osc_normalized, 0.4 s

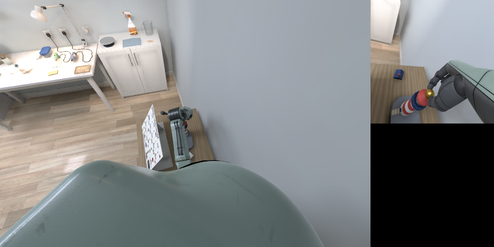R 514 351 1006, 0 0 -100, 99 14 0, 6, tips 12 39 149, 28 75 150, 9 54 83, -13 50 74. Base. Head 35 58. Camera 87 40 1803, 44 30 -85, 57 -82 0

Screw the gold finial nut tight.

[0.000, 0.000, 0.000, 0.000, 0.000, 0.000, 1.00, -0.016, -0.106, 0.023, -0.032, 0.098, 0.028, 0.000, 0.000, 0.000, 0.000, 0.000, 0.000, 0.000, 0.000, 0.000, 0.000, 0.000]
